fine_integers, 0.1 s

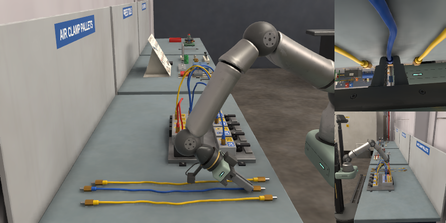R 390 215 17, -79 0 -62, 0 -100 0, 10. Base. Camera 587 1189 552, 3 -95 -30, -100 -3 -2
39031,21464,1683,-28207,-14,13729,993,0,0,0

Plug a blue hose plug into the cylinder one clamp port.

38954,21340,2991,-28246,-30,13602,22,-5,-7,1
